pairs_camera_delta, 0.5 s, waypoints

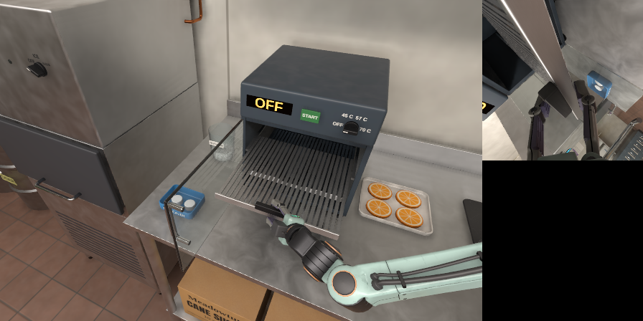R 74 117 598, -24 -17 96, -25 96 11, 30. Camera 642, 1 -78 -63

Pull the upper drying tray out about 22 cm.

position x=+0 y=+0 z=+0 rotation rx=-0.1 ry=+0.0 rz=+0.0 grip=+27
